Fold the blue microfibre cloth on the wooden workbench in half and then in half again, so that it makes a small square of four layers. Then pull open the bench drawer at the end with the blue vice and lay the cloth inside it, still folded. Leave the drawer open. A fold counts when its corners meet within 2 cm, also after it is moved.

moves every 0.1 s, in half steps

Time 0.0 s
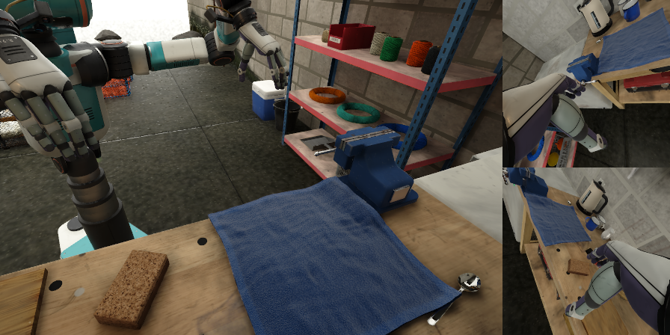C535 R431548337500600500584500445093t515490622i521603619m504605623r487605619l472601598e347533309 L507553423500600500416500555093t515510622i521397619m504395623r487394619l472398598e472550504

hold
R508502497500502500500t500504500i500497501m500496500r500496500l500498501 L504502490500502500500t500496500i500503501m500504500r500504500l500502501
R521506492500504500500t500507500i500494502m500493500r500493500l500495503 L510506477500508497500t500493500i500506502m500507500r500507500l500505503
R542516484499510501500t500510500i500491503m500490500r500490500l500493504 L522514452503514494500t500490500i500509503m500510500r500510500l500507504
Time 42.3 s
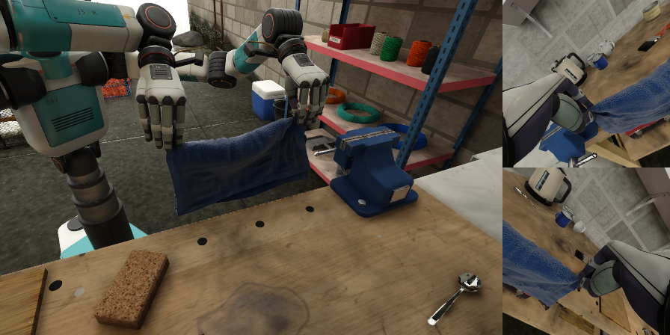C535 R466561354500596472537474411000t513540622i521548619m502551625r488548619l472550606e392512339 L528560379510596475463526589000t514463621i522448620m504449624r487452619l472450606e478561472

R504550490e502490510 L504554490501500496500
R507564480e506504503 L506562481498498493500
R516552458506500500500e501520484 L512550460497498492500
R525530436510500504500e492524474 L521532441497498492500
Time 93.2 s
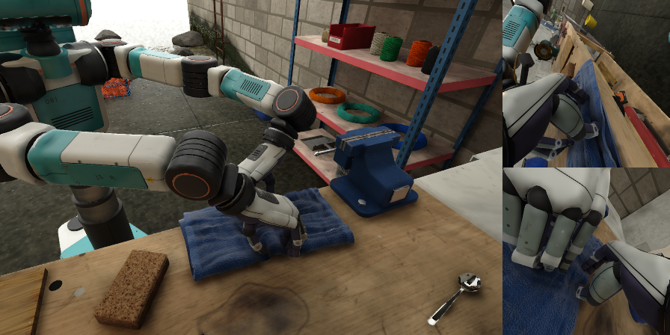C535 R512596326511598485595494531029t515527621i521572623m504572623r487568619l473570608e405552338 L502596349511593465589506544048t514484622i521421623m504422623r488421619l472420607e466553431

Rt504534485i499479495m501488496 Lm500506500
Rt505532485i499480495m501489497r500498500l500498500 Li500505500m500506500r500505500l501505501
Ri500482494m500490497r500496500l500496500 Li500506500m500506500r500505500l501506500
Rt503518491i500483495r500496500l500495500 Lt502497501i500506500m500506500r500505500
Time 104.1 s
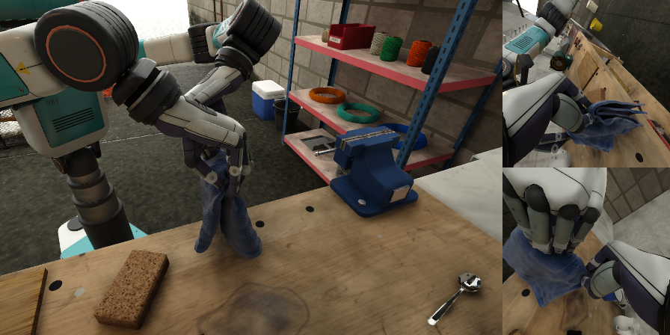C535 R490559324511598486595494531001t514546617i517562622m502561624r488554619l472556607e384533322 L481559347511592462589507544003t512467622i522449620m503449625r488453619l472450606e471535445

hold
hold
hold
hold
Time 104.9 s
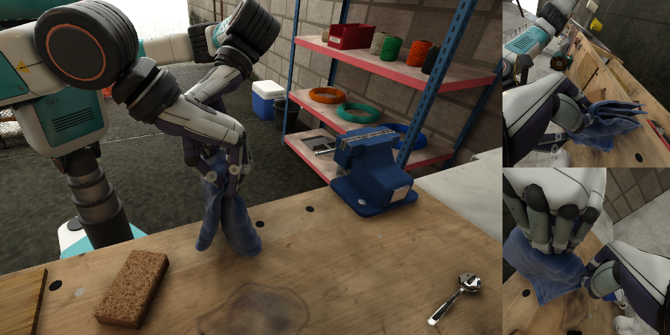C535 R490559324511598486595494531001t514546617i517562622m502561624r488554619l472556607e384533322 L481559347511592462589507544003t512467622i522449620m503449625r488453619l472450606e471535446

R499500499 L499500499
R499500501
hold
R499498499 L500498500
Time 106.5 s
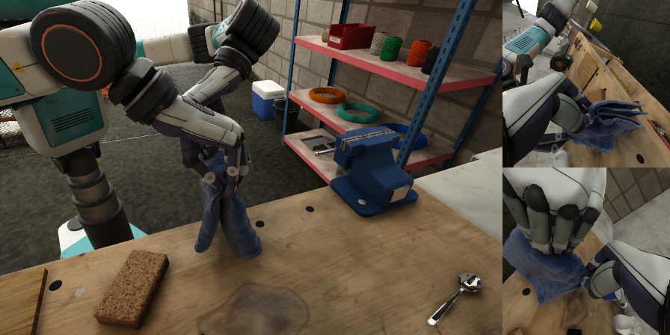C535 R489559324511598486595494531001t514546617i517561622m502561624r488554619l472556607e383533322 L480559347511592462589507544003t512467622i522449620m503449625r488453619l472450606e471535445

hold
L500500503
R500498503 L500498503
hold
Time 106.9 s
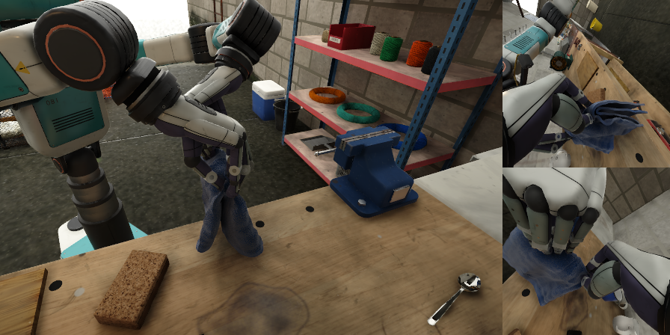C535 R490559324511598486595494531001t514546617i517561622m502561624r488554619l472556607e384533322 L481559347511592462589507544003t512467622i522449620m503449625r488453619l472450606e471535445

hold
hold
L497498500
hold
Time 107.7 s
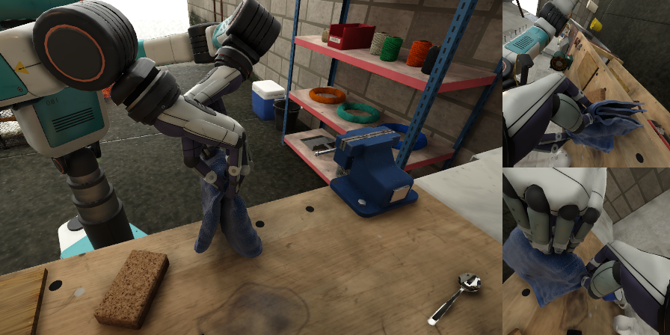C535 R490559324511598486595494531001t514546617i517561622m502561624r488554619l472556607e384533322 L481559347511592462589507544003t512467622i522449620m503449625r488453619l472450606e471535445

hold
hold
hold
R499498501
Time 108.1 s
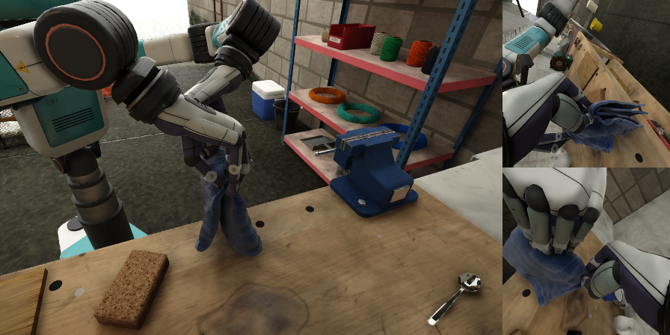C535 R490559324511598486595494532001t514546617i517562622m502561624r488554619l472556607e384533322 L481559347511592462589507545003t512467622i522449620m503449625r488453619l472450606e471535446

L500500500
R500500497 L499500499
R499498499
R497498500
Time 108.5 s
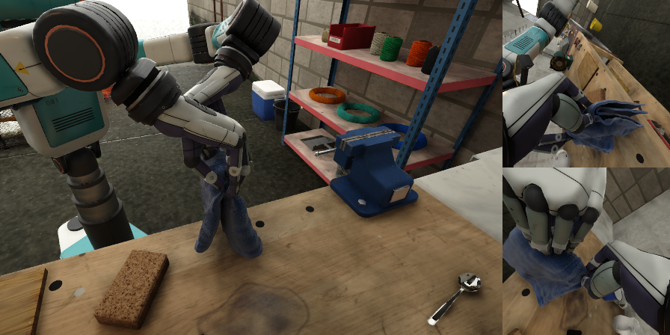C535 R490559324511598486595494531001t514546617i517561622m502561624r488554619l472556607e384533322 L481559347511592462589507544003t512467622i522449620m503449625r488453619l472450606e471535445

hold
hold
R500498503 L500498503
hold
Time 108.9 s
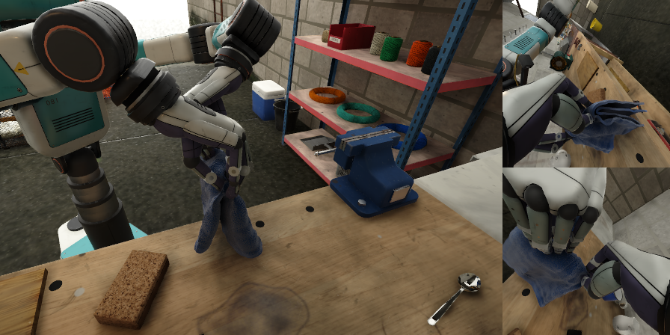C535 R490559324511598486595494531001t514546617i517561622m502561624r488554619l472556607e384533322 L481559347511592462589507544003t512467622i522449620m503449625r488453619l472450606e471535445

hold
hold
hold
hold
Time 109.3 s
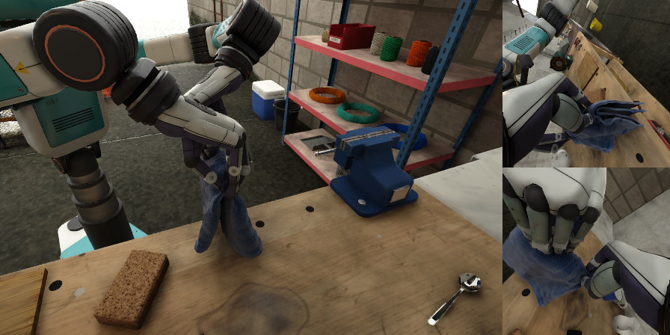C535 R490559324511598486595494531001t514546617i517561622m502561624r488554619l472556607e384533322 L481559347511592462589507544003t512467622i522449620m503449625r488453619l472450606e471535445

hold
R511504494 L511504494
R525512490 L525512490
R540524498 L537524498499500499500
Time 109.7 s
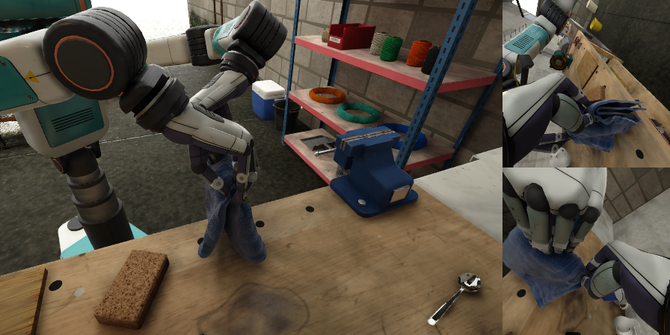C535 R493561322511598486595494531001t514546617i517561622m502561624r488554619l472556607e386534324 L484561345511592462589507544003t512467622i522449620m503449625r488453619l472450606e470536442

R549534509 L547536510497500497500
R553544518500500497500 L552544520497500497500
R551546521501500493500 L551548521498500496500
R548548519502500491500 L549548520e500518503
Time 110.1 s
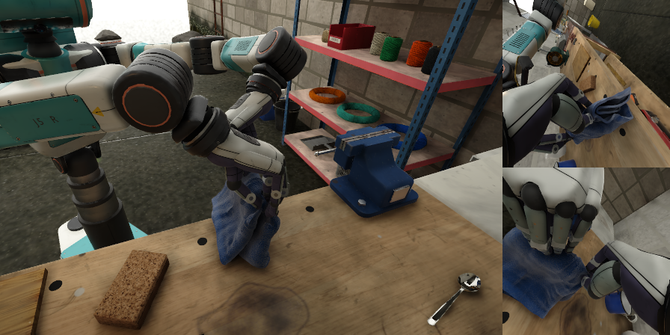C535 R505571326513598487595491531000t514546617i517562622m502561624r488554619l472556607e396539330 L496572349513591460590506544003t512467622i522449620m503449625r488453619l472450606e471542442

R548548519502502491500 L548548522498500496500
R548548522501502493500 L548548522500500494500
R546550520501500493500 L548550522500500494500
R540546515501500493500 L539544516
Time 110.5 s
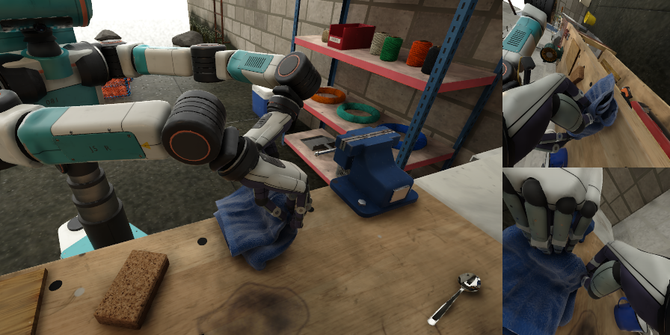C535 R516583330518598488594486531000t514546617i517562622m502561624r488554619l472556607e405546338 L507583354516590460590504544003t512467622i522449620m503449625r488453619l472450606e471547441

R533540514501500493500 L535542515500500497500
R530538514501500493500 L530540514501500496500
R529538513 L528538514500500494500
R526534510501500496500 L525532511
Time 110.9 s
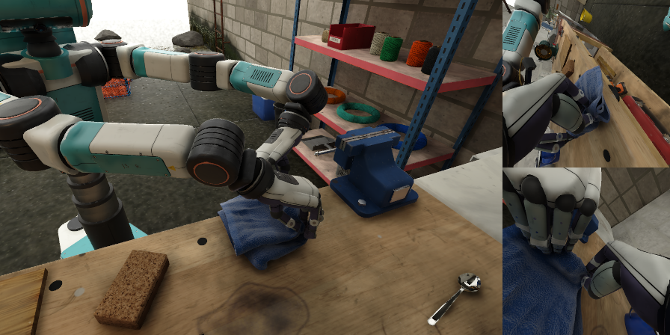C535 R523592333522597489593482531000t514546617i517562622m502561624r488554619l472556607e411552347 L514592357518589459590501544003t512467622i522449620m503449625r488453619l472450606e470551437

R520524510501500496500 L520526510
R509512505 L507512504
hold
hold
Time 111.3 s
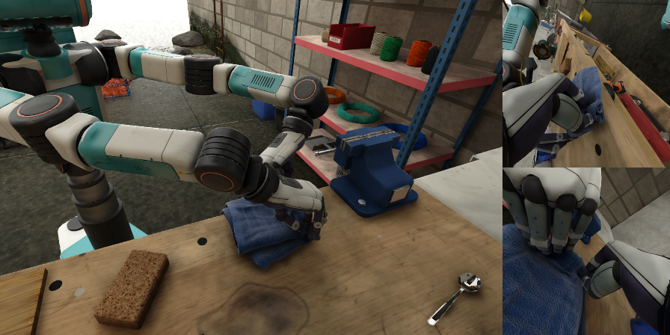C535 R525594335523597490593481531000t514546617i517562622m502561624r488554619l472556607e415554354 L516594358519589459590501544003t512467622i522449620m503449625r488453619l472450606e467552433

hold
hold
Rt506525485i503477492m503486494l500501500 Lt509459478r500499500
R500500497t504514493i503486496m503494496r500507501l499507501 Lt506471486i499509496m501503496r499492502l498492502
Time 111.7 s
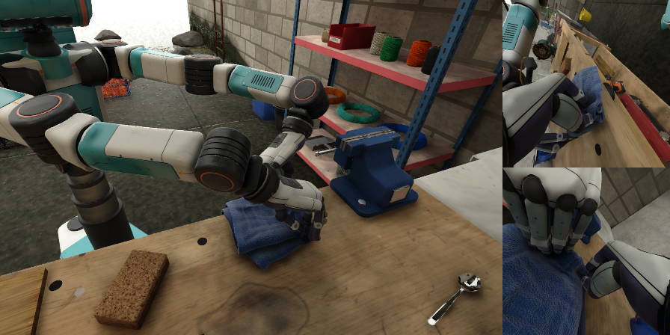C535 R525594334523597490593481531000t516546617i522561623m503561624r488554619l472556607e415554353 L516594358519589459590501544003t512467622i522449620m503449625r488452619l472450606e468552433

Rt501489502i502504500m502508499r500515501l498516501 Lt503500498i500484503m500479501r498475503l497476502
R500500503t498472504i498518500m500518499r500524500l500520500 L500500500t503524501i500466503m500466499r499462500l499467499
Rt498468504i499519500m500517499l501517499 Lt503531500i499466502m501470499r500472499l500471497
R500500500t499469503i500516500m500514500 Lt502532500i498467499m502483498r502485498l502483497
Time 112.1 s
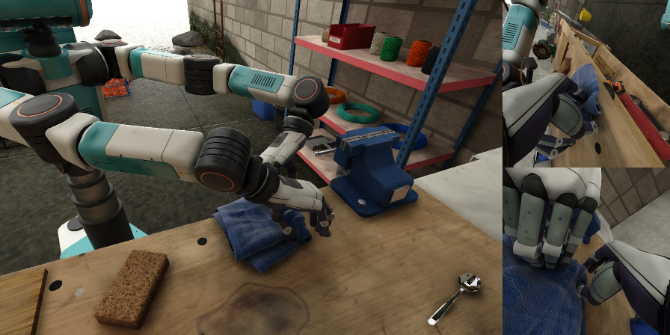C535 R525594334523597490593481531038t515524621i521577623m504577623r487577620l472577607e415554354 L516594358519589459590501544055t515488623i521419624m503417624r486417621l470417606e467552432

Rt500476501i500506500m500505500r500506500l501507499 Lt500512498i498477496m501491498r501492498l502491497
Rt500481500r500503500 L499502499t502501499i499484496m500496499
Rt501485500 Ll501498499
Rt501490500 Lt500498500i501497499
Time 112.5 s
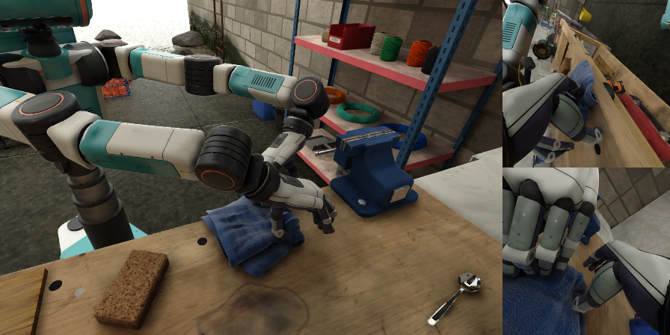C535 R526593335523597490593481531057t514509621i521580623m504581623r487581620l472581606e416553354 L516595358519589459590501544072t517493622i519401620m504411623r487412619l472411604e467552432

Rt502494500 Li501502500
Rt502496500 Lt498500500i501504501
R500506497t502498500 Li502506501
R501506499t503501499 L501500501i502507502
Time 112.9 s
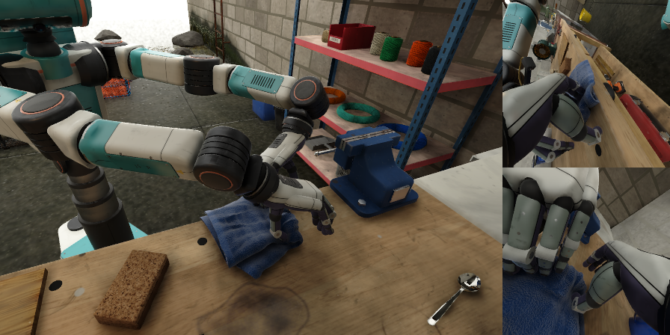C535 R525593334523597489593481531057t515509620i521580623m504581623r487581620l472582606e416553355 L516595358519589459590501544070t515493622i521404621m504412623r487411619l472411604e467552432

Rt502502499 Li501508502
Li501507502
Li500507501
hold
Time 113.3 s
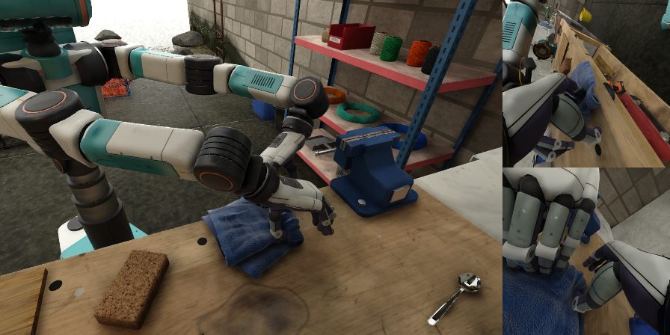C535 R525594334523597489593481531055t515511619i521580623m504581623r487581620l472582606e416553356 L516594358519589459590501544068t515493622i521410623m504412623r487411619l472411604e468552433

R500504503t501500500 Li500506501
hold
R500504500
hold
hold
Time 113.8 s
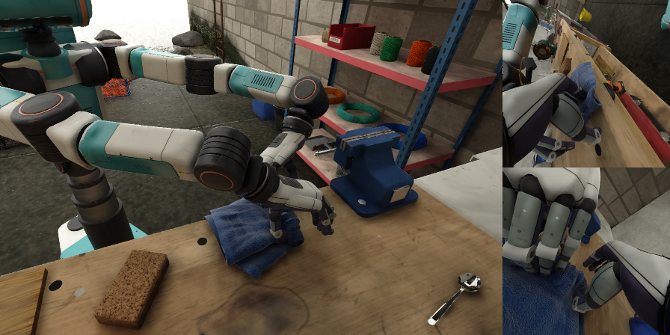C535 R525594334523597489593481531054t515511619i521580623m504581623r487581620l472582606e416553354 L516594358518589459590501544066t515493622i521413623m504412623r487411619l472411604e468552433

Rt501500500 Li501502500
hold
Li501501500
hold
Rt500500501
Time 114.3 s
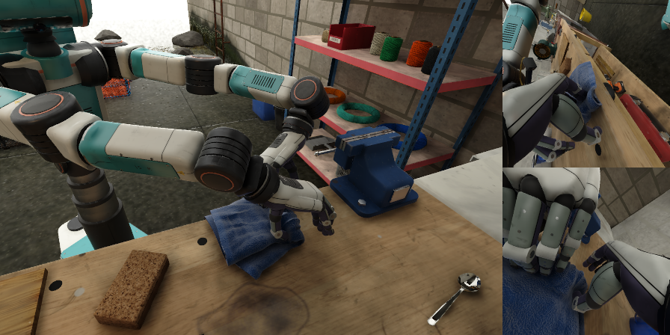C535 R525594334523597489593481531054t515511619i521580623m504581623r487581620l472582606e416553354 L516595358518589459590501544066t515493622i521413623m504412623r487411619l472411604e468552433

R500502500 L500500500i500501500
Rt501500501
Li501500500
hold
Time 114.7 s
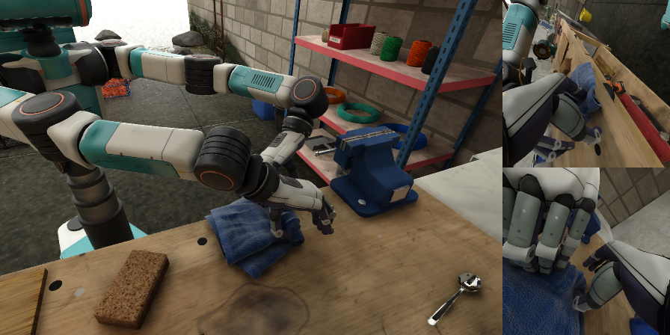C535 R525594334523597489593481531053t514512619i521580623m504581623r487581620l472582606e416553355 L516594358519589459590501544066t515493622i521413623m504412623r487411619l472411604e468552433

hold
Rt501500500 Li500499500
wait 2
Rt501500500
hold
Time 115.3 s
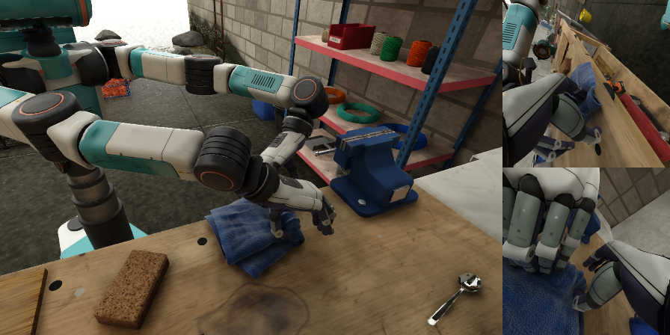C535 R525594334523597489593481531052t515513619i521580623m504581623r487581620l472582606e416553355 L516594358518589459590501544066t515493622i521412623m504412623r487411619l472411604e468552433

hold
Rt501500500 Li500499499
hold
Rt501501500
Li500499499
Li500499499
hold
Rt500500501
hold
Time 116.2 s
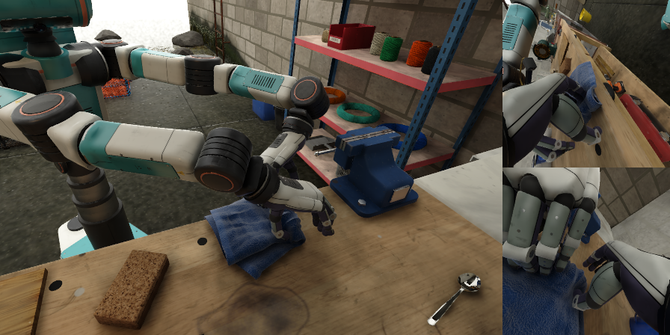C535 R525594334523597489593481530051t516514619i521580623m504581623r487581620l472582606e416553355 L516595358518589459590501544066t515493622i521412622m504412623r487411619l472411604e468552433

L500500500
hold
hold
R501502501 L501500501i501499501
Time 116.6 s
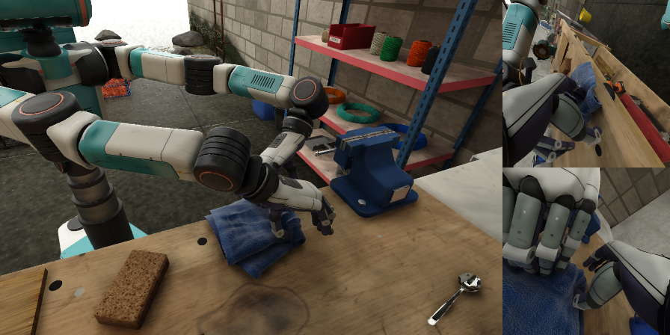C535 R525594334523597489593481531051t515515619i521580623m504581623r487581620l472582606e416553355 L516594358518589459590501544066t515493622i521412622m504412623r487411619l472411604e467552432

hold
hold
Rt501500500
Li501500500
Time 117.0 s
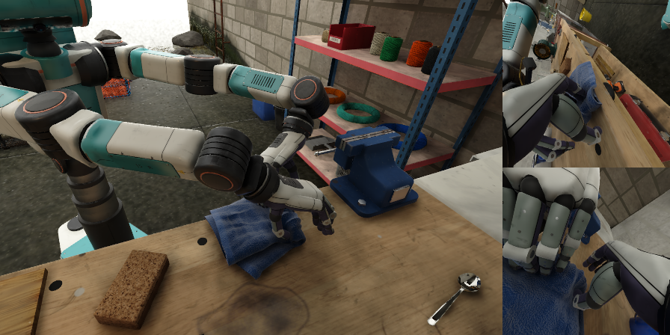C535 R525594334523597490593481531051t515514619i521580623m504581623r487581620l472582606e416553356 L516594358519589459590501544067t515493622i521411623m504412623r487411619l472411604e468552433

R499504499
R499502499 L499498499
R499490499 L499488501
R496476499 L496474507i501500500
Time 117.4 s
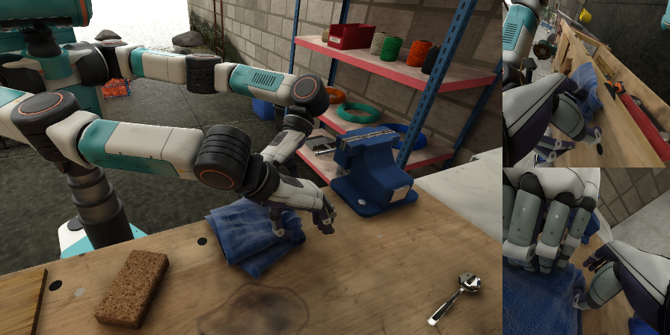C535 R525592334523597490593481531051t515515619i521580623m504581623r487581620l472582606e416553354 L516593358519589459590501544067t515493622i522411623m504412623r487411619l472411604e468552434

R489464501 L494464513500498500500
R480458501501500499500t500501501e461480438 L491460516497496503500i500501500
R465458500505500494500t499502502 L488464519493486510500i499500500e527490575
R452462500508498491500 L487468523492476517500i499500500
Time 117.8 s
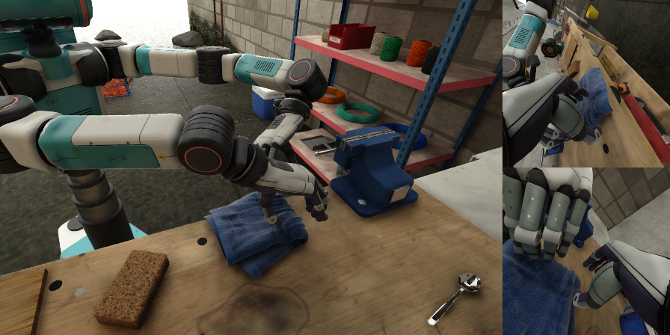C535 R520584334526596492593478530050t515515621i521580623m504581623r487581620l472582606e407549340 L514585362517589459586507551066t515493622i522412623m504412623r487411619l472411604e474549447

R434462502511498488500t500500502 L483470528490470523500
R417466509512498487500 L476472532487466526500
R409476515513496485500 L473480535487464526500
R405494522516496485500e392508429 L469490534487464526500
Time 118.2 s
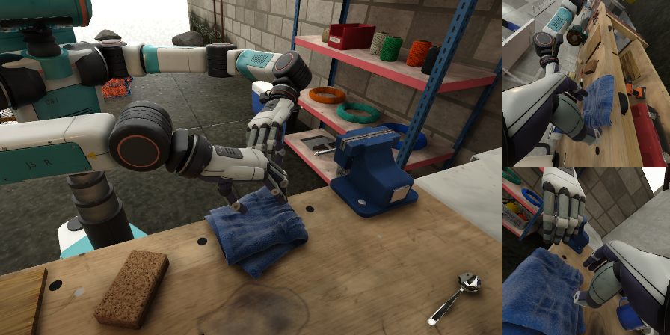C535 R502578337536593501589465529050t515515622i521580623m504581623r487581620l472582606e386548320 L509580369512588455566527570066t515493622i521412623m504412623r487411619l472411604e478552469

R404512526516498485500 L468504530487464529500
R407522532513498485500 L466510529487462529500e492514592
R411528536515496487500 L466518529486462528500e489510584
R414530536514496488500 L465522530486464528500
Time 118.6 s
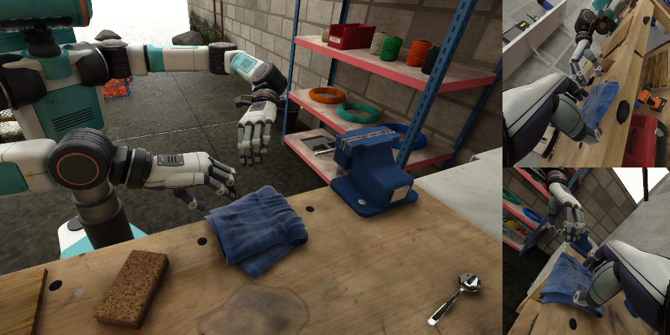C535 R482583344546588511584452526050t515515622i521580623m504581623r487581620l472582606e363552310 L501583375507586449535546582066t515493622i521412623m504412623r487411619l472411604e477555490

R431524529509498490500 L465526527486464528500
R453516522507498493500 L467532522489462527500
R477508514506498497500 L470538516484462523500
L468546509475464515500
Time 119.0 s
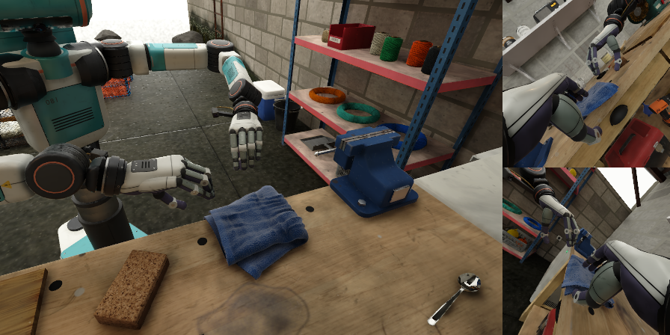C535 R473586348550585516581447524050t515515622i521580623m504581623r487581620l472582606e352557307 L494591379508580441502559580066t515493622i521412623m504412623r487411619l472411604e473556504

R499500501 L469554502471466509500
L471556493469466504500e501518496
L478548488473472503500e504534487
L488538492483480501500
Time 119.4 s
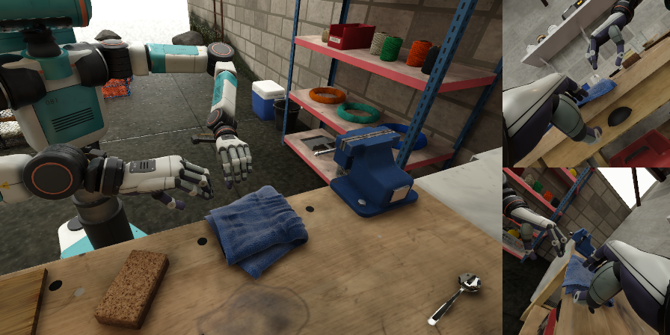C535 R472586348550585516581447524050t515515622i521580623m504581623r487581620l472582606e352557307 L489601377518568429483573566066t515493622i521412623m504412623r487411619l472411604e472560504

L494518497490488499500
L497506500
hold
hold
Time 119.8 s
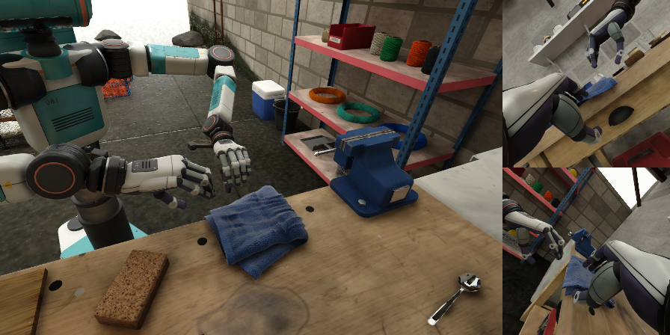C535 R473586348550585516581447525050t515515622i521580623m504581623r487581620l472582606e352557307 L488603377522565427480576562066t515493622i521412623m504412623r487411619l472411604e472562503

hold
hold
R497498497 L499498499
R496498496 L498498496
R497500497 L498498496
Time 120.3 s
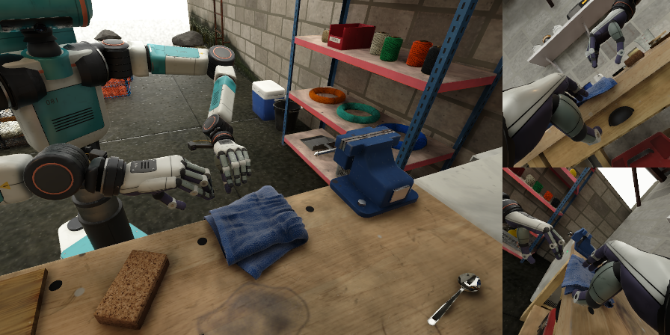C535 R473586347550585516581447525050t515515622i521580623m504581623r487581620l472582606e352557307 L488603376522565427480576562066t515493622i521412623m504412623r487411619l472411604e473562503

R499500499
R499498501
L497498500
R500500500 Li500501500m500501500r500502500l500496499
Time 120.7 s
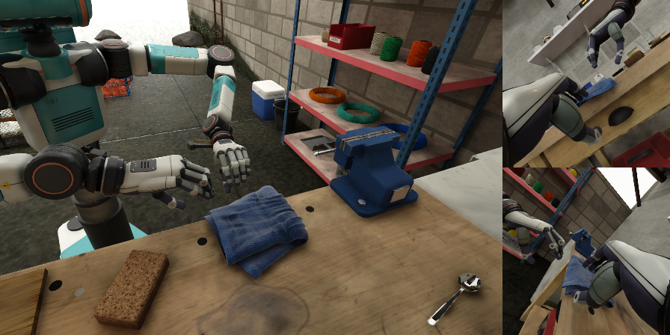C535 R473586348550585516581447525050t515515622i521580623m504581623r487581620l472582606e352557307 L488603377522565427480576562066t515493622i521412623m504412623r487411619l472411604e472562503

R496502499500496500500 L496496486496498499500t500496500i500505500m500505500r500505500l500499500
R490504499500492497500 L490492475491496498500l500502501
R483506495501486496500 L483490463490494496500l500503501
R476514497501478499500e480526498 L479490452486492495500m501500500l500504501
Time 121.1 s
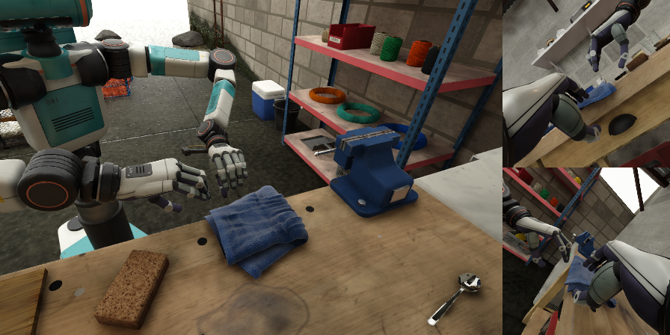C535 R471587347550584519579446530050t515515622i521580623m504581623r487581620l472582606e350557307 L486602371525561425480580557058t515490622i521417623m504416623r487416619l472411604e474564498

R471514496503474497500 L479490446484492494500t500493500i500505500m500502500l500504501
R469516499504470496500 L483490447484492494500t500501500i500501500m500501500l500501500
R469512499503470494500 L489490455490494496500t500499500i500501500l500501501
R470512500503472494500 L495494466496496499500t500502500i500498500
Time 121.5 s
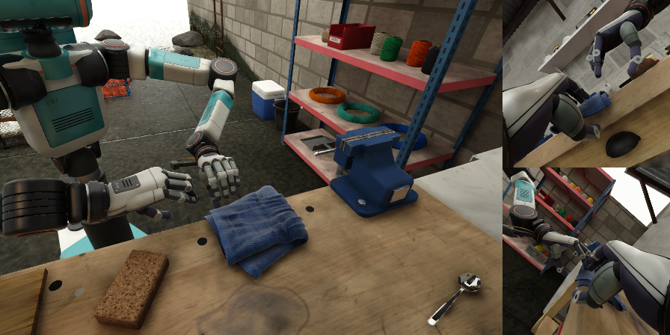C535 R463591347547582533568443546050t515515622i521580623m504581623r487581620l472582606e346569307 L483599359532551420480586547055t515488622i521419623m504417623r487416619l472414605e476569486

R477510498501478496500 L504498471i500498500
R486506498501484499500 L508500473
R492502500501492499500 L509500475
L509500478
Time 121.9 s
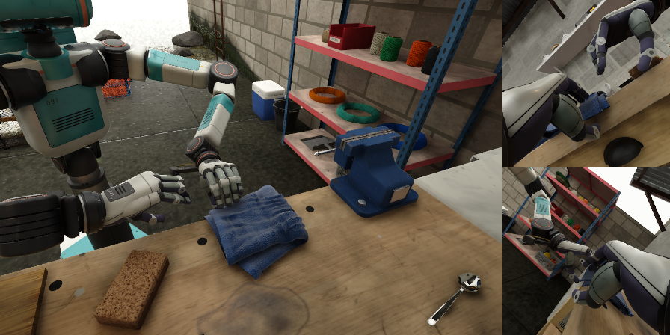C535 R460592347545581538562441552050t515515622i521580623m504581623r487581620l472582606e345574308 L485600352532551420480586547056t515488622i521417623m504417623r487416619l472415605e476570479

L505500486
R499498501
L499498501
L499498501
